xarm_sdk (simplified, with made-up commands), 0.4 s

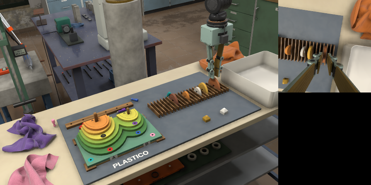R 666 -82 103, 0 0 -100, -38 -92 0, 20. Camera 116 1029 751, 59 -62 -52, -75 -65 -9
arm.set_servo_cartesian([665.8, -82.5, 103.1, 179.9, 0.2, -22.4])
arm.set_gripper_position(98)

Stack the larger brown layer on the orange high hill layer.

arm.set_servo_cartesian([665.4, -82.3, 86.3, 180.0, 0.1, -22.4])
